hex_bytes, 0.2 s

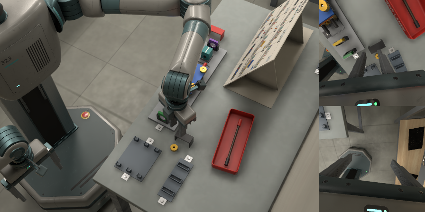R -419 1174 455, 0 100 0, -69 0 -72, 128. L -3 1238 658, 0 100 1, 61 0 -79, 38. Base. Camera 2198, -4 86 52, 100 5 0

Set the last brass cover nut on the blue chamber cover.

80080080080080080000071B85A8CD7F77FF600B48800800800
